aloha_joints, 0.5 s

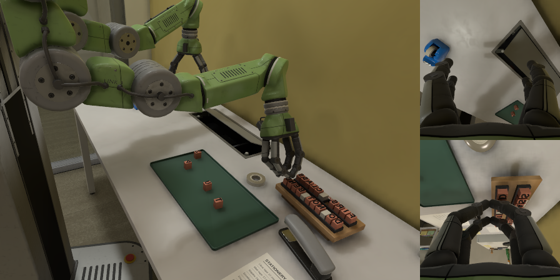R joints -17 2 61 34 14 -122 42, 570 -167 91, 11 -45 -89, 97 24 0, 0, tips 18 -7 145, 18 5 145, -18 6 146, -18 -6 146. L joints 34 -23 87 49 118 150 -126, 410 422 161, 0 0 -100, 86 -50 0, 126, tips 18 74 147, 18 -74 147, -18 -74 147, -18 74 147. Torso joints 684. Base. Camera 233 -717 504, 21 85 -48, 98 -21 6
[0.599, -0.398, 1.525, 0.854, 2.065, 2.616, -2.202, 1.00, 0.018, 0.074, 0.147, 0.018, -0.074, 0.147, -0.018, -0.074, 0.147, -0.018, 0.074, 0.147, -0.302, 0.041, 1.067, 0.599, 0.245, -2.126, 0.724, 0.00, 0.018, -0.007, 0.145, 0.018, 0.005, 0.145, -0.018, 0.006, 0.146, -0.018, -0.006, 0.146, 0.684, 0.000, 0.000, 0.000]

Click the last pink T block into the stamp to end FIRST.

[0.598, -0.398, 1.531, 0.844, 2.072, 2.607, -2.194, 1.00, 0.018, 0.074, 0.147, 0.018, -0.074, 0.147, -0.018, -0.074, 0.147, -0.018, 0.074, 0.147, -0.367, -0.579, 1.372, 0.962, 0.337, -2.273, 0.875, 0.22, 0.018, -0.022, 0.147, 0.018, 0.021, 0.147, -0.018, 0.022, 0.147, -0.018, -0.022, 0.147, 0.684, 0.000, 0.000, 0.000]
